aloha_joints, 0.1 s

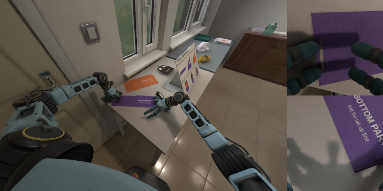R joints 49 -1 -55 58 79 -64 36, 502 154 32, -8 74 -67, 100 2 -9, 112, tips 19 -79 123, 19 78 123, -19 79 123, -19 -78 123. L joints 34 70 -45 82 -92 73 -66, 471 429 -1, 9 -24 -97, 35 -90 25, 34, tips 19 25 110, 19 -25 109, -19 -25 109, -19 25 109. Torso joints 652. Base. Head 25 47. Camera 125 35 571, 62 28 -73, 42 -91 0
[0.598, 1.217, -0.780, 1.431, -1.606, 1.273, -1.143, 0.30, 0.019, 0.025, 0.110, 0.019, -0.025, 0.109, -0.019, -0.025, 0.109, -0.019, 0.025, 0.109, 0.863, -0.010, -0.961, 1.007, 1.381, -1.109, 0.623, 1.00, 0.019, -0.079, 0.123, 0.019, 0.078, 0.123, -0.019, 0.079, 0.123, -0.019, -0.078, 0.123, 0.652, 0.000, 0.000, 0.000, 0.431, 0.821]

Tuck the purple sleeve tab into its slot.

[0.534, 1.247, -0.725, 1.383, -1.422, 1.222, -1.279, 0.31, 0.019, 0.024, 0.109, 0.019, -0.025, 0.109, -0.019, -0.026, 0.110, -0.019, 0.025, 0.110, 0.863, -0.014, -0.962, 1.005, 1.380, -1.107, 0.624, 1.00, 0.019, -0.080, 0.123, 0.019, 0.079, 0.123, -0.019, 0.078, 0.123, -0.019, -0.079, 0.123, 0.651, 0.000, 0.000, 0.000, 0.431, 0.821]
